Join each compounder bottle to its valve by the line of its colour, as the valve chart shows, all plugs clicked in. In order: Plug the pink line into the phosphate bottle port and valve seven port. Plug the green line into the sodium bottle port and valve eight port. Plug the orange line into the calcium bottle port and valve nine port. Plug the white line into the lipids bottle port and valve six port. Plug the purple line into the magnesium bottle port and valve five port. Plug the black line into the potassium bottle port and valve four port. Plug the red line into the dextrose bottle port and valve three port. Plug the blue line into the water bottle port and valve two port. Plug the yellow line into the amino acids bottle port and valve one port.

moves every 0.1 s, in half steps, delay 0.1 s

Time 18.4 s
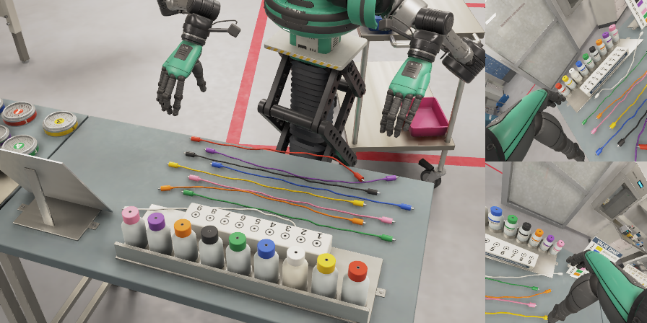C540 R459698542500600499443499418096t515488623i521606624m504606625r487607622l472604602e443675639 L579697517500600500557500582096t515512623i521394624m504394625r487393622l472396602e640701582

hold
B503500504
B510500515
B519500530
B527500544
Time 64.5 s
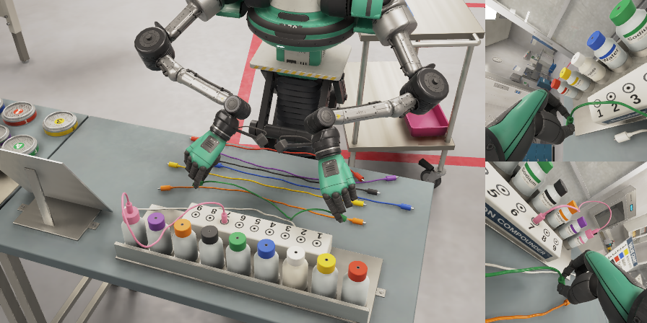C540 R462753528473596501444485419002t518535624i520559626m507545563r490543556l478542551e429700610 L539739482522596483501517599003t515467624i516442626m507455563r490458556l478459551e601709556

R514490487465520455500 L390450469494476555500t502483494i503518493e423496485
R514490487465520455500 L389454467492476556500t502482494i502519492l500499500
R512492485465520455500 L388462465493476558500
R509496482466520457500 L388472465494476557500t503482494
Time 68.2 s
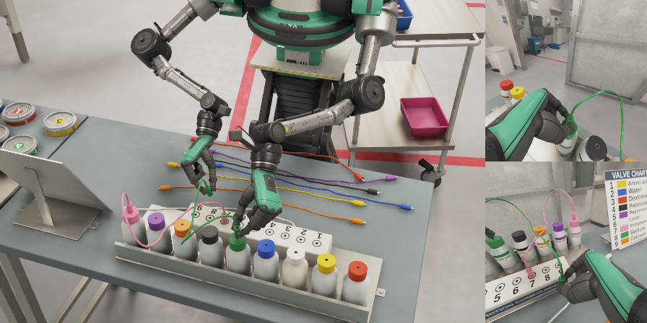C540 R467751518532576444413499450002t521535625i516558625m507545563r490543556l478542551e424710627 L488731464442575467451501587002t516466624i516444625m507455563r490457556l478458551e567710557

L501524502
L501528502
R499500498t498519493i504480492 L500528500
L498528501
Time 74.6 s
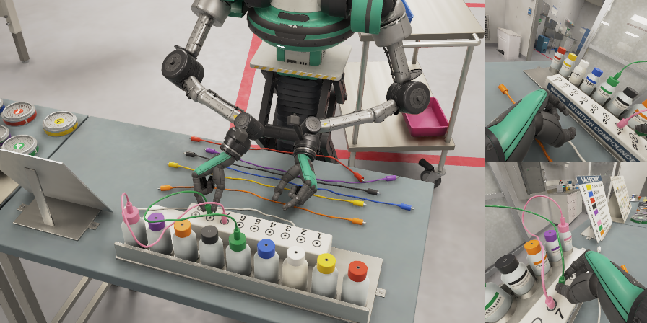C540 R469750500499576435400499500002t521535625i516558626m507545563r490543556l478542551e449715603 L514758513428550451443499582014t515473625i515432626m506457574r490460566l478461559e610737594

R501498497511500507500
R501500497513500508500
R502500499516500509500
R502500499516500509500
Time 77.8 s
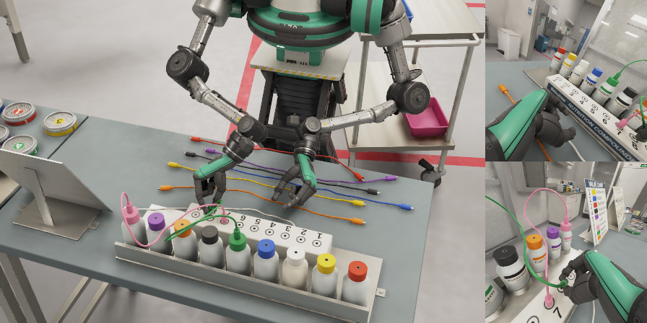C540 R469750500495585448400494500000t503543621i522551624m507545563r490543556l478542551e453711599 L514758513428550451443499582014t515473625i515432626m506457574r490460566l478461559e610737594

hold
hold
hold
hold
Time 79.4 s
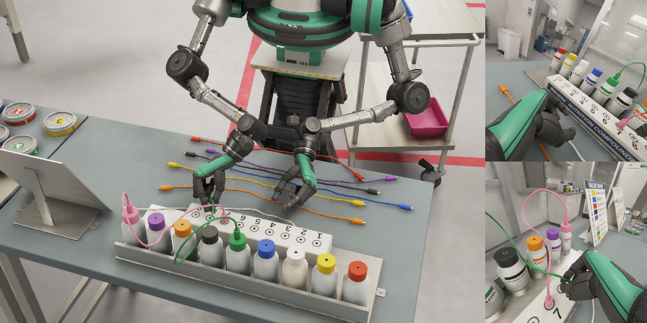C540 R469750500495585447400494499000t513540624i517552625m507544574r490540565l479539559e453711598 L514758513428550451443499582014t515473625i515432626m506457574r490460566l478461559e610737594

Rt503504499i501496499r500500497l501500497
Rt503506498i501495498m500500497r500500497l501500497
Rt504511497i502489496m500500497r500500497l500500498
Rt503514495i502486494m500500497r500500497l500500498
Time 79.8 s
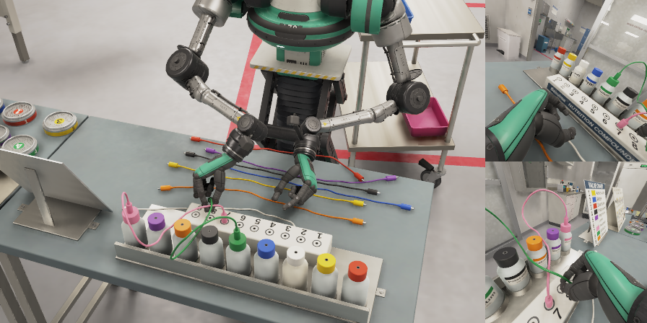C540 R469750500495585447400494499000t513541624i517551625m507544571r490540562l479539556e453711598 L514758513428550451443499582014t515473625i515432626m506457574r490460566l478461559e610737594

Rm500500497r500500497l500501498
Rt504514495m500500497r500500497l501501498
Rm500500497l501501498
Rm500500497r500501498l500501498
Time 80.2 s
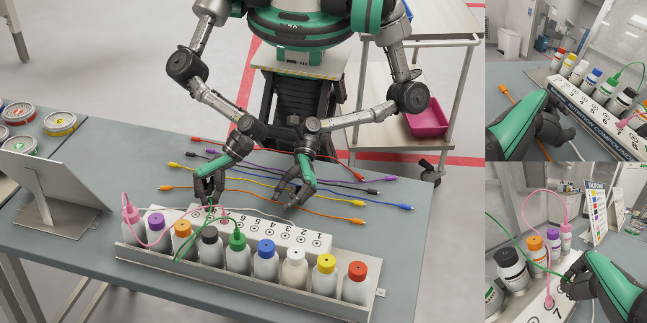C540 R469750500495585447400494499000t512542624i517550625m507544566r490540559l479540553e453711598 L514758513428550451443499582014t515473625i515432626m506457574r490460566l478461559e610737594

Rm500500497
Rm500501498r500501498l500501499
Rr499501499l500501499
Rm500501499r499501499
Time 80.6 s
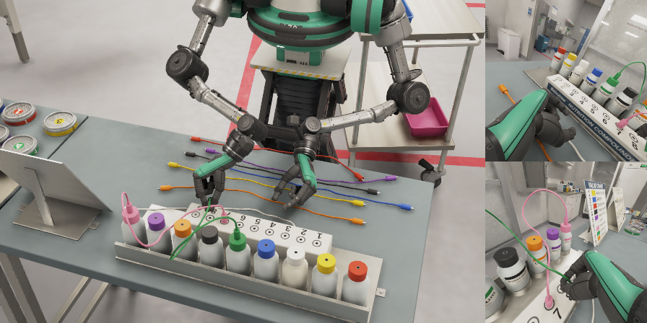C540 R469750500495585447400494499000t512542624i517550625m507545563r490542557l478542552e453711598 L514758513428550451443499582014t515473625i515432626m506457574r490460566l478461559e610737594

Rr499501499
Rr500501499
hold
hold
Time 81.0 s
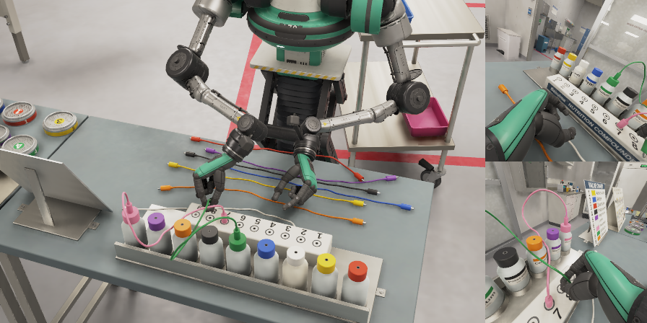C540 R469750500495585447400494499000t512542624i517550625m507545563r490542556l478542551e453711598 L514758513428550451443499582014t515473625i515432626m506457574r490460566l478461559e610737594

Rr500501500
hold
hold
hold
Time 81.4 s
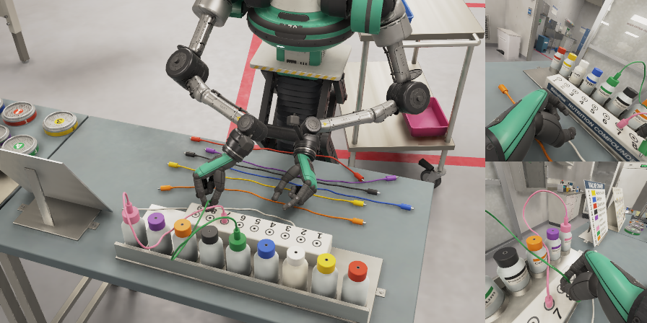C540 R469750500495585447400494499000t512542624i517550625m507545563r490543556l478542551e453711598 L514758513428550451443499582014t515473625i515432626m506457574r490460566l478461559e610737594

hold
hold
hold
hold
hold
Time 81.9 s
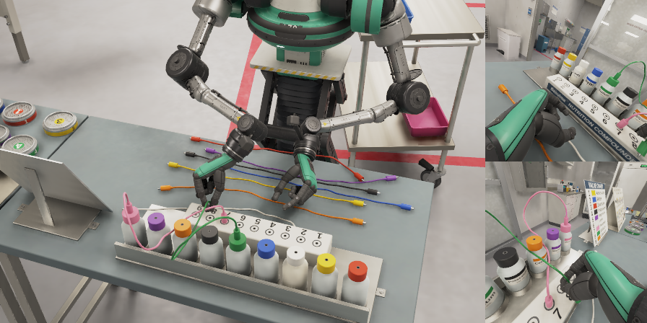C540 R469750500495585447400494499000t512542624i517550625m507545563r490543556l478542551e453711598 L514758513428550451443499582014t515473625i515432626m506457574r490460566l478461559e610737594

hold
Rt504508497i501494497m500499502r500499501l501499501
Rt503495500i499507500m500499506r500498505l501498505
Rt503485500i498516500m500499510r500499506l500499505
Rt502484501i498517501r500498508l500499504
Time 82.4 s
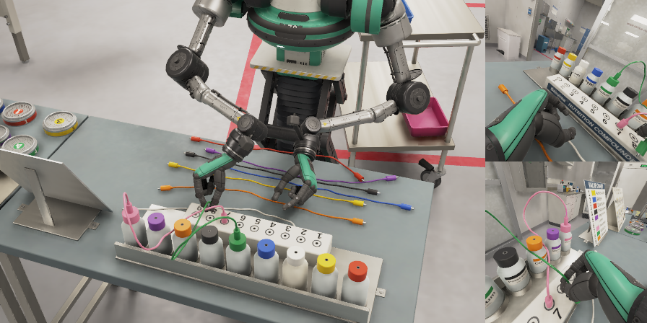C540 R469750500495585447400494499000t514537624i516556625m507544569r490541560l479540555e453711598 L514758513428550451443499582014t515473625i515432626m506457574r490460566l478461559e610737594

Rm500500505r500499505
Rr500499503l500500502
Ri500501500r500500501l500500502
Rr500500501
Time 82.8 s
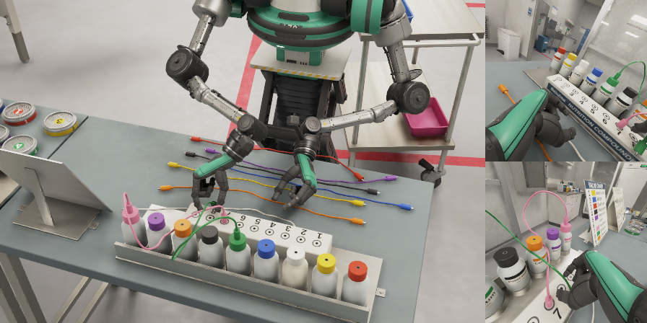C540 R469750500495585447400494499016t515525625i515568626m507544574r490540566l478540558e453711598 L514758513428550451443499582014t515473625i515432626m506457574r490460566l478461559e610737594

Rm499500501
hold
R501498502509504495500l501499501
R500496506519510489500
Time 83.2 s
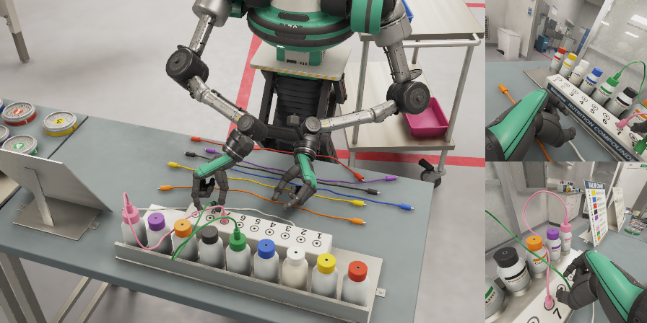C540 R469750500496587451400496501016t515525625i515568626m506544575r490540566l479539559e453711598 L514758513429550451443499582014t515473625i515432626m506457574r490460566l478461559e610737594

R502496512533518480500
R504500518541524473500
R504504518547526471500
R503506516545524472500
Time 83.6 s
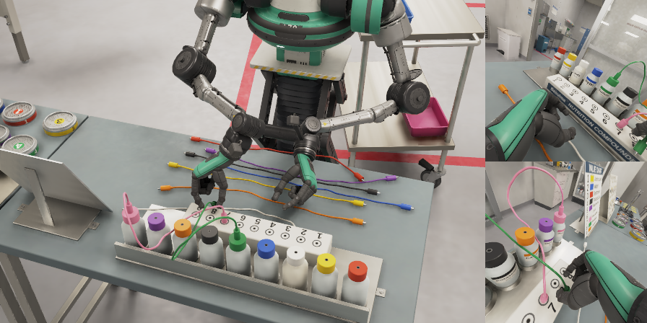C540 R470751505508597478402512519016t515525625i515568626m506544575r490540566l479539559e461707592 L514758513429550451443499582014t515473625i515432626m506457574r490460566l478461559e610737594

R502506512537518479500
R501506508526514484500e532456472
R499504504518508490500e521464480
R499500503509506495500
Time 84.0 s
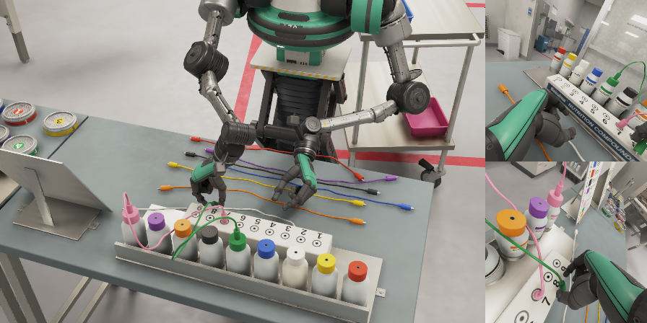C540 R471752507517598494406518529016t515525625i515568626m506544575r490540566l479539559e468698586 L514758513429550451443499582014t515473625i515432626m506457574r490460566l478461559e610737594

hold
hold
hold
R502502499499496504500t500506500i500494500
R506502498501492510500e507490495
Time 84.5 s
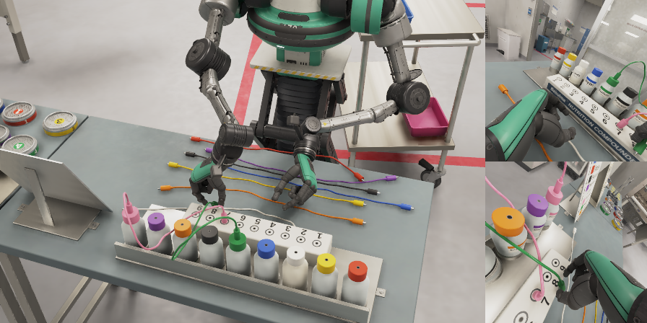C540 R471752507516599495406516529012t515528625i515565626m506544575r490540566l479539559e469698586 L514758513428550451443499582014t515473625i515432626m506457574r490460566l478461559e610737594

R509504497501492508500t500506500i500494500
R507502495t500505500i500494500
R504502499t500505500i501494500
R500500500t500505500i501494500
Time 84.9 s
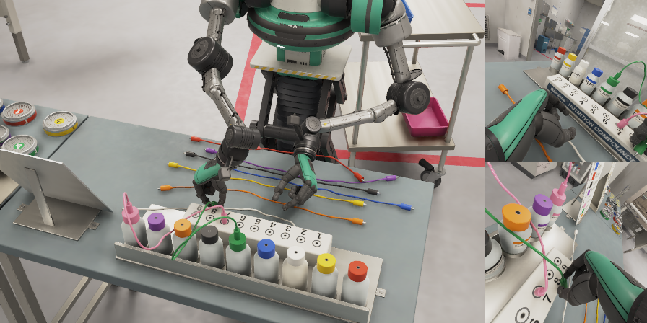C540 R472753506513599496405514527005t515532625i516560626m506544575r490540566l479539559e471696585 L514758513428550451443499582014t515473625i515432626m506457574r490460566l478461559e610737594

Rt500503499i500496499
Rt501508497i501491497m500500498r500500498l500500499
Rt501513495i502487495m501500497r500500497l500500497
R500498500t501514495i502487495l501500497
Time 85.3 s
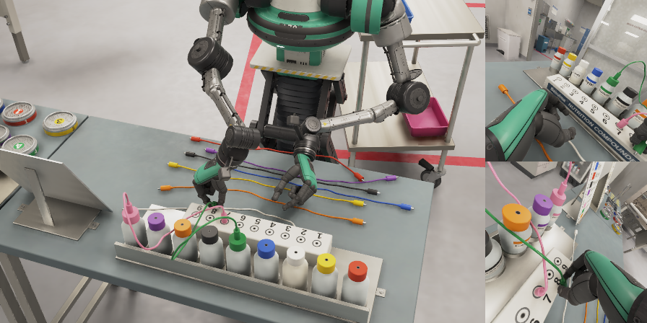C540 R472753507513599496405514527003t515533624i516558626m506544573r490540565l479539558e470696585 L514758513428550451443499582014t515473625i515432626m506457574r490460566l478461559e610737594

R500492500t501515495i502487495m500500497r500500497
R500488500m500500497r500500497l501501497e492488496
R500486500i502486495m500500497e490486497
R498486501t502514496m500500497r500500497l500500498e490488497
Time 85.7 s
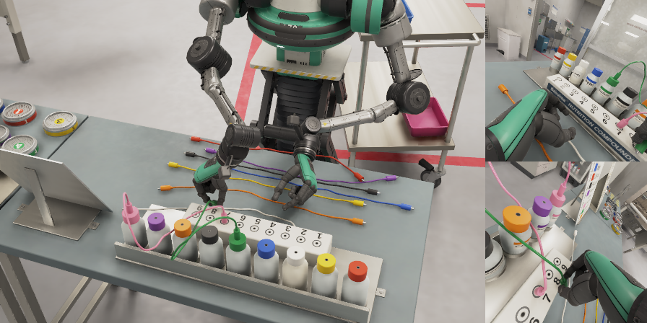C540 R472751506513599496405514527002t515534624i516558626m507544569r490540561l479540554e469695584 L514758513428550451443499582014t515473625i515432626m506457574r490460566l478461559e610737594

R500490500m500500497r500500497l500500498
hold
Rm500500497r500501498l500501498
hold
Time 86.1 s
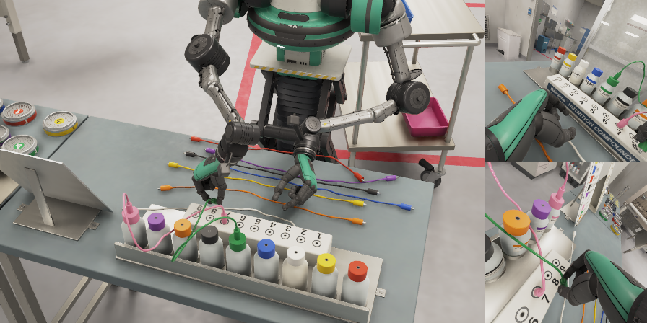C540 R472750506513599496405514527003t515534624i516558626m507544566r491540558l479540552e469694584 L514758513428550451443499582014t515473625i515432626m506457574r490460566l478461559e610737594

R501500502498500501500
R500498500491498503500m500501498r499501499l500501499
R499498496479494507500
R495498493466490512500
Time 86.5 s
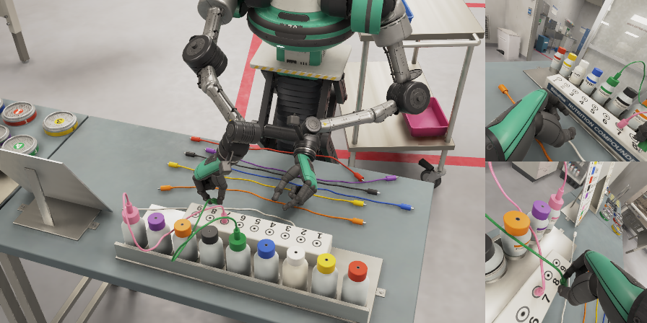C540 R472750505510599486403513523003t515534624i516558626m507545563r490541557l478541551e465696586 L514758513428550451443499582014t515473625i515432626m506457574r490460566l478461559e610737594

R493498492457486515500m500500499r500501499
R494496489452484515500
R493498487450484515500
R494500489452486515500e453522535
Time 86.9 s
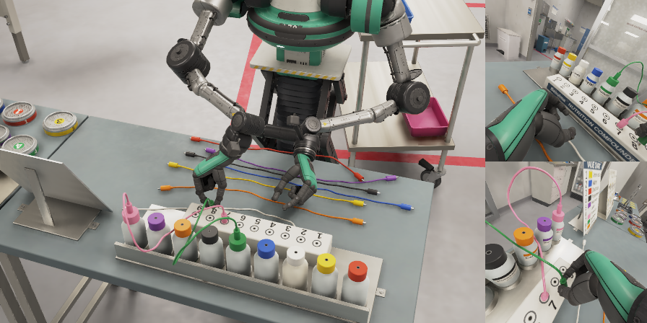C540 R470749502502589454401507509003t515534624i516558626m507545563r490542556l478541551e452704594 L514758513428550451443499582014t515473625i515432626m506457574r490460566l478461559e610737594

R495504491456488513500e460518531
R498504494463488511500e471514525
R499506496474492509500
R499500498483496506500
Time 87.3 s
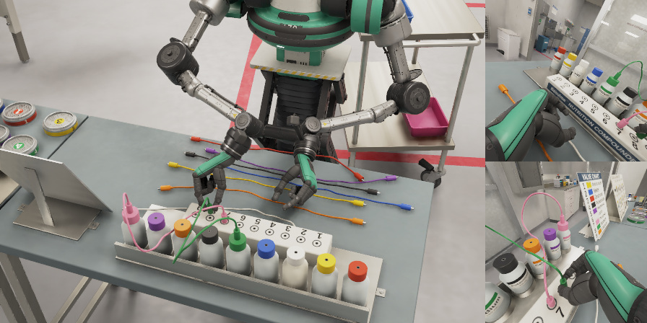C540 R469749500499576435400500501003t515534624i516558626m507545563r490542556l478541551e446707599 L514758513428550451443499582014t515473625i515432626m506457574r490460566l478461559e610737594

R499502498492498503500
hold
R500500500
hold
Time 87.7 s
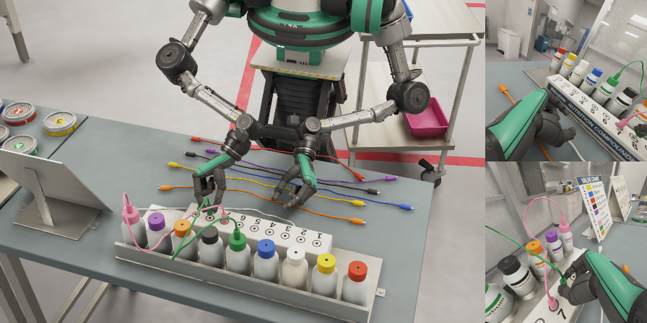C540 R469749499499575433400499500003t515534624i516558626m507545563r490542556l478541551e446707600 L514758513428550451443499582014t515473625i515432626m506457574r490460566l478461559e610737594

hold
hold
R498502501498500501500
R497504499
R499506498
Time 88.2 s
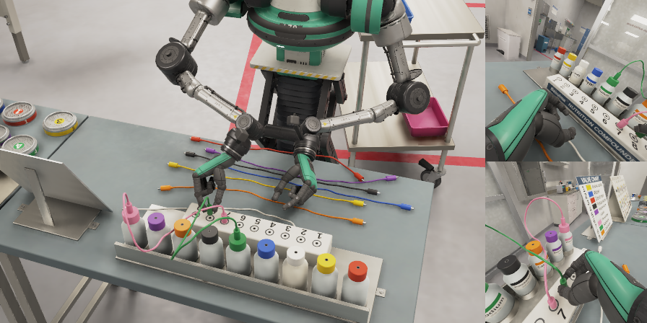C540 R469750500499574433400499500003t515534624i516558626m507545563r490542556l478541551e445707600 L514758513428550451443499582014t515473625i515432626m506457574r490460566l478461559e610737594

R500506500
R501506502
R500506500
R500506500
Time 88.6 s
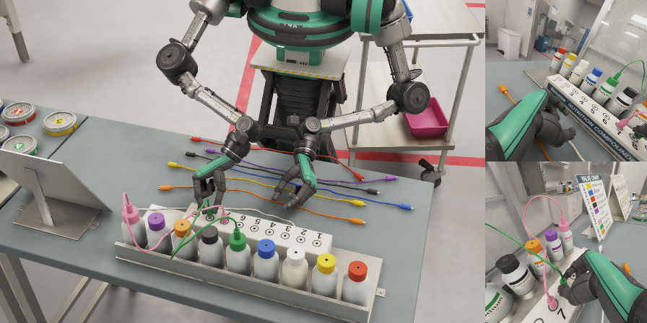C540 R469751499499574433400499500003t515534624i516558626m507545563r490542556l478541551e446708600 L514758513428550451443499582014t515473625i515432626m506457574r490460566l478461559e610737594

R500506500
hold
hold
R501508502t502522492i504479491m500500501r500501500
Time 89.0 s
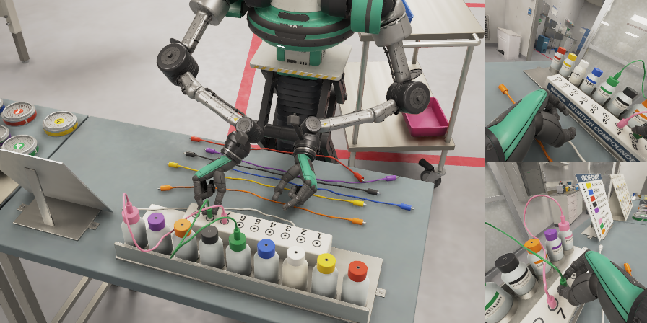C540 R469751499499574433400499500003t516534624i516558626m507545563r490542556l478541551e446708600 L514758513428550451443499582014t515473625i515432626m506457574r490460566l478461559e610737594

R501512504t503529487i505472486
R501516504t503530487i506471486
R501520502i506471485m500500499
R501524502
